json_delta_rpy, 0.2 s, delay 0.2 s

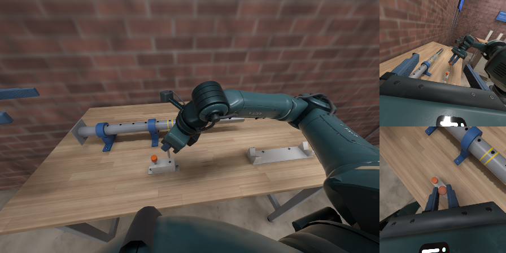R 382 -33 135, 35 43 -83, 78 -63 0, 19. L 442 262 294, 14 -99 -7, -99 -14 1, 110. Base. Camera 110 -24 432, 73 -22 -65, -28 -96 0

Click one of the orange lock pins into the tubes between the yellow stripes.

{"right": {"position": {"x": 36.7, "y": -7.0, "z": 13.1}, "rotation": {"roll": 0.2, "pitch": 0.0, "yaw": -7.8}, "grip": 0.00}}
